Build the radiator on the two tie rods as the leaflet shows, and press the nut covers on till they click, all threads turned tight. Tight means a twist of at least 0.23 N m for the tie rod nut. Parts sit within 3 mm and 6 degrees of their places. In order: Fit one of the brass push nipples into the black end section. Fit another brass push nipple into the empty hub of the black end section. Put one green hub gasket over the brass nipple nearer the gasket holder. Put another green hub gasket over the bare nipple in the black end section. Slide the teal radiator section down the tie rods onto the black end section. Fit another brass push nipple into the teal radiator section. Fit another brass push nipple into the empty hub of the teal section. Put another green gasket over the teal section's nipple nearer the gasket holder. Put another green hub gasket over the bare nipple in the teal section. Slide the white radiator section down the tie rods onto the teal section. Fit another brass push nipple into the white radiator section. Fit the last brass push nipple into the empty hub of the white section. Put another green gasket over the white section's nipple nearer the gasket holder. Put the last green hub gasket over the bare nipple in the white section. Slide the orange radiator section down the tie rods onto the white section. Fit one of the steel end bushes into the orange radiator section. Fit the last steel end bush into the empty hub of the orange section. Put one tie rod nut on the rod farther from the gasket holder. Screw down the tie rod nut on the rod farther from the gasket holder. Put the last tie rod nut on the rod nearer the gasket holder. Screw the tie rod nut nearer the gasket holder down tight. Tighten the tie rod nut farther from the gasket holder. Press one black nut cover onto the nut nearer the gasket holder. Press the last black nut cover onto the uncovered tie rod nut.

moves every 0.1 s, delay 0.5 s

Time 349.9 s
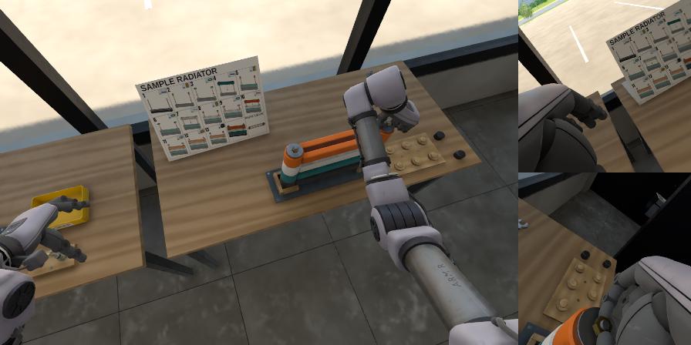C564 R595657365500600500600500506004t513532608i522557609m505545563r488543556l472540551e569628282 L401634280519598506530500405096t515512623i526395624m505394625r484394622l460398603e400635187 E483564

R499499500499488500500t500499500
R501500500499470500500i500500499
R501500500500456500500t500497500i500502500
R502501500500447500500t500497500i500504500
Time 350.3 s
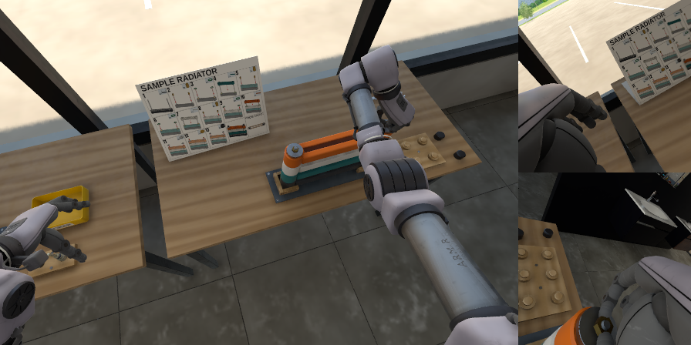C564 R595657365500600500585500447005t513531608i522558609m505545563r488543556l472540551e561610297 L401634280519598506530500405096t515512623i526395624m505394625r484394622l460398603e400635187 E483564

R502500500500445500500
R502499501500444500500t501500500m500500501r500500501l500500501
R501499502500443500500i500502500m500499505r500498504l500499504
R501500502500443501500t502501500m500499507r500497506l501498505
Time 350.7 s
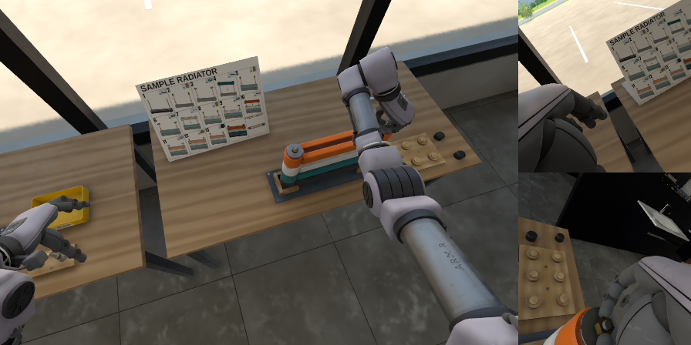C564 R595657366500600500595500469007t513530608i522560609m505545564r488543557l472540551e562613294 L401634280519598506530500405096t515512623i526395624m505394625r484394622l460398603e400635187 E483564

R501500502500443501500m500499507r500498506l501498506
R501499502500443501500m500500505r500499505
R500499502500444501500m500500503l500500503
R499499503500443502500
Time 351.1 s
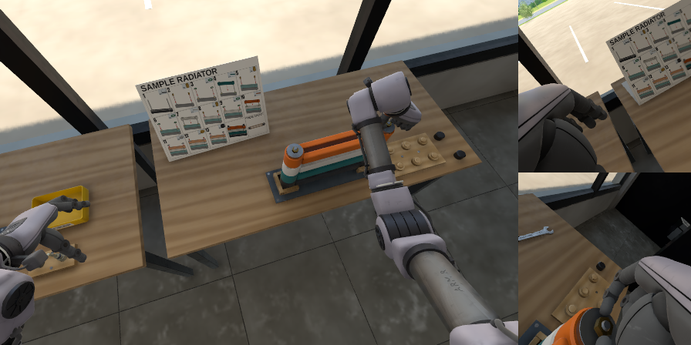C564 R595657366501600499584500554011t514528608i522564610m505544565r488542558l472540552e576633274 L401634280519598506530500405096t515512623i526395624m505394625r484394622l460398603e400635187 E483564

R499499503500444502500
R500499502500444502500
R500499502500445502500
R500498502500445502500m500500501
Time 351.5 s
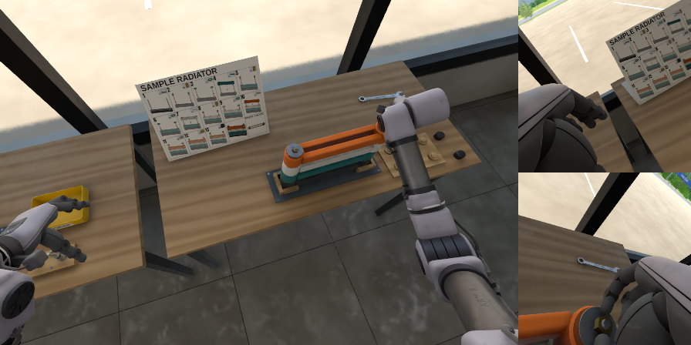C564 R595657366502600499518501598011t515528608i522565610m505543573r489540565l473538558e597631265 L401634280519598506530500405096t515512623i526395624m505394625r484394622l460398603e400635187 E483564

R499498502500446502500t501501500i500499500
R498498501500458501500t500505500i499495500
R497499501500473501500
R499500500499493500500i500495500
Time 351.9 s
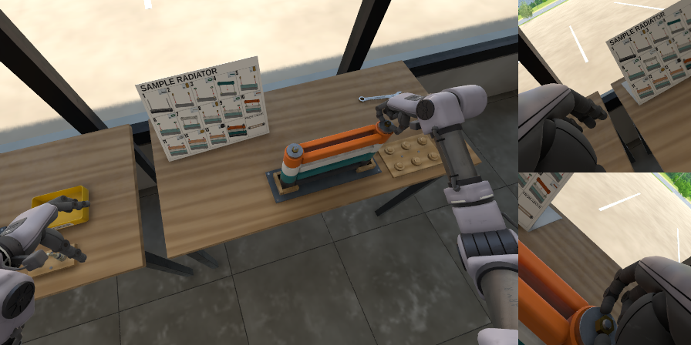C564 R595657367502600499450502587011t515528608i522565610m505543574r489540566l473538559e607623266 L401634280519598506530500405096t515512623i526395624m505394625r484394622l460398603e400635187 E483564

R500500500499510500500t500497500i499495500
R502500499499531499500t501498500i500499500
R502501499500546500500t501503498i500498498m500500499
R502501498501554500500t501507497i500495496m500500497r500500497l500500498
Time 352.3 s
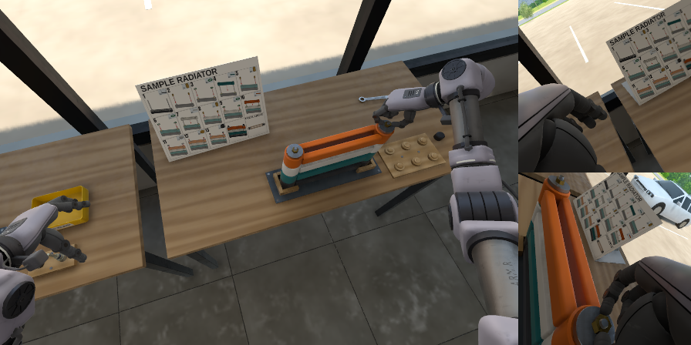C564 R594657367500600501406500534006t515531608i522561610m505543574r489540566l473538559e598612284 L401634280519598506530500405096t515512623i526395624m505394625r484394622l460398603e400635187 E483564

R501500499501556501500t501508497i499492495
R501499499501557501500m500500497r500500497l500500497
R501499499501558500500t501507498i499492497m500500497r500500497
R500499499501558499500m500500497l500500498
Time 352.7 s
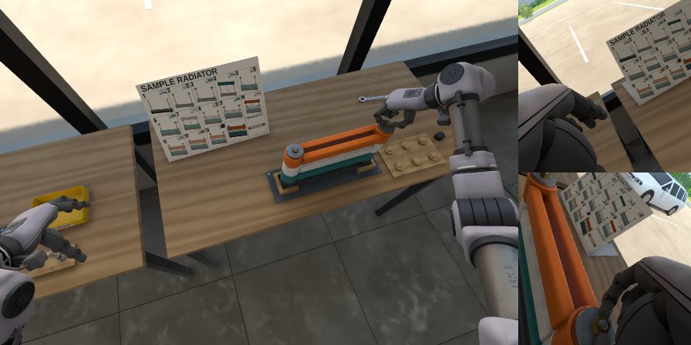C564 R595657367501600499418502557007t515529609i522559610m505543574r489540566l473538559e602615279 L401634280519598506530500405096t515512623i526395624m505394625r484394622l460398603e400635187 E483564

R500499499501558499500i499492496m500500497r500500497l500500498
R500499499501557499500t502508497m500500497r500501497l500500498
R500500499500558499500
R499500499500557499500t503508497m500500497r500501498l500501498
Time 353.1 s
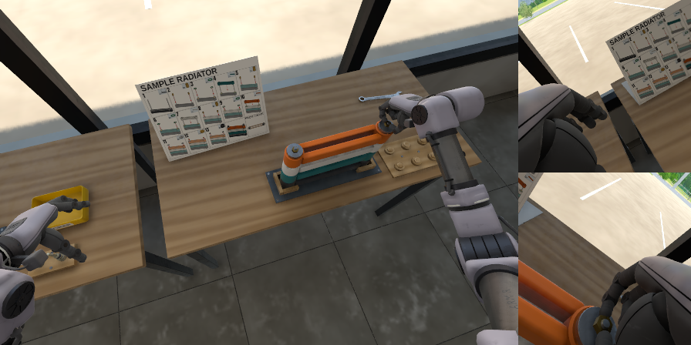C564 R595657367500600499483501598004t515532608i522558609m505543571r489540562l473538556e606625265 L401634280519598506530500405096t515512623i526395624m505394625r484394622l460398603e400635187 E483564

R499499499500557499500
R498499499500558499500
R498499500499558499500m500501498r500501499l500501498
R498499500499554499500
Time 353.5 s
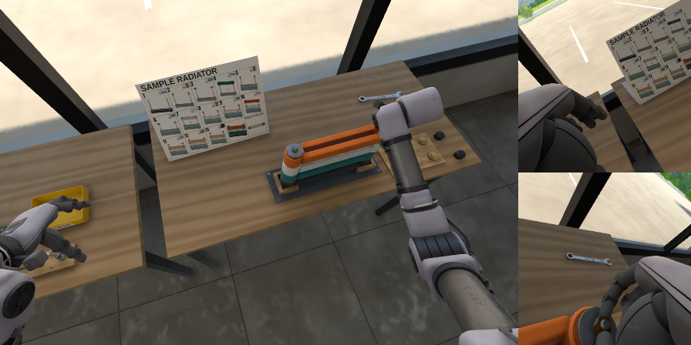C564 R596657366499600500568501573004t514532608i522558609m505543566r488541558l473538554e583634270 L401634280519598506530500405096t515512623i526395624m505394625r484394622l460398603e400635187 E483564

R498499501499551499500m500501499r500501499l500501499
R498499501499542499500t502504499i500497499
R498499501500531499500t500499500i500500501m500499501r500499501l500499501
R499499500500517499500i500501500r500499501
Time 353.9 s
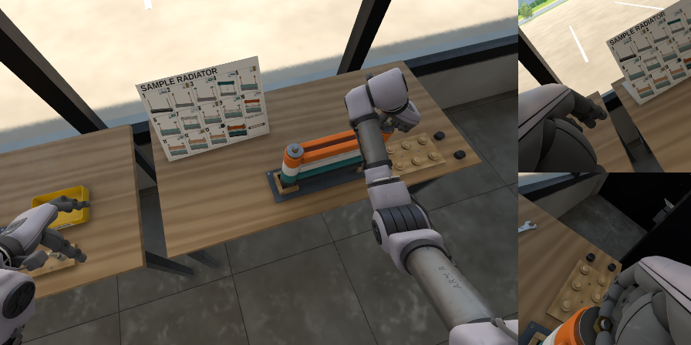C564 R595657365499600500600501502004t514531608i522558609m505544564r488542557l472539552e567626284 L401634280519598506530500405096t515512623i526395624m505394625r484394622l460398603e400635187 E483564

R499499499499507500500t500499500
Rt501499500i500500499
Rt500498500i500501499
R500500500t500496499i500503499
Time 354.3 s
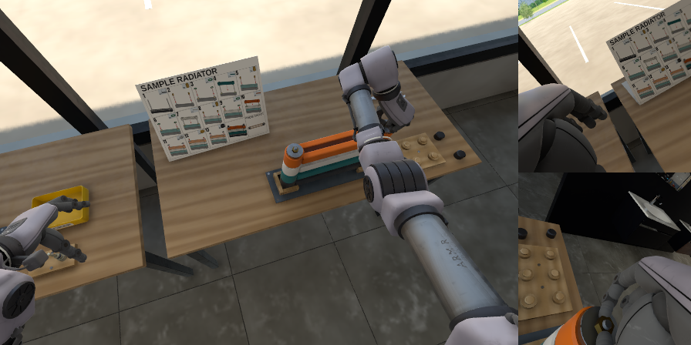C564 R594657365500600500586500449005t514531608i522558609m505545563r488542556l472540551e561611296 L401634280519598506530500405096t515512623i526395624m505394625r484394622l460398603e400635187 E483564

Rt500497500
R500500500500499500500t500499500
R500500500500492500500t501501501i500502501m500500505r500499504l500499504
R501500500500482500500m500500506r500499505l500499505
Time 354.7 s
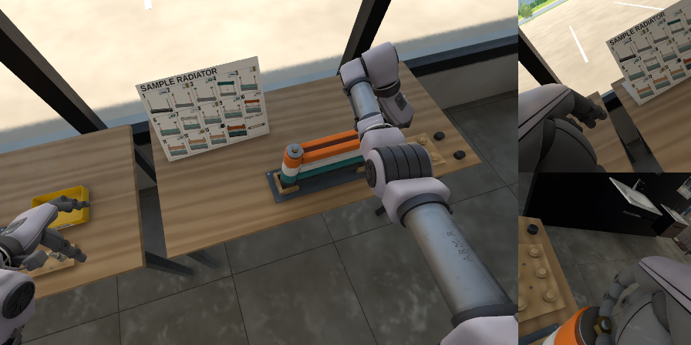C564 R594657365500600499580500440008t514529608i522560609m505544564r488542557l473539552e560603300 L401634280519598506530500405096t515512623i526395624m505394625r484394622l460398603e400635187 E483564

R501501499500468500500t501501500m500500506r500499506l500499505
R502501499500456500500t501501500m500500505r500500505l500500504
R502501499500448500500m500500504r500500504
R502500501500445500500m500500503
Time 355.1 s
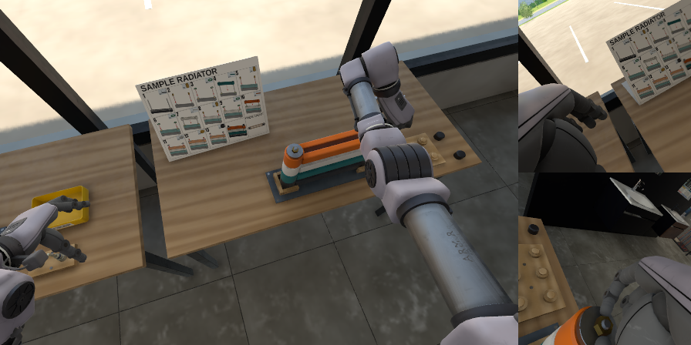C564 R594657365500600500583500444011t514527608i522563609m505543565r488541558l473538553e560605299 L401634280519598506530500405096t515512623i526395624m505394625r484394622l460398603e400635187 E483564

R502499502500444500500
R501499502500444500500
R501499502501444501500
R501500502501443501500
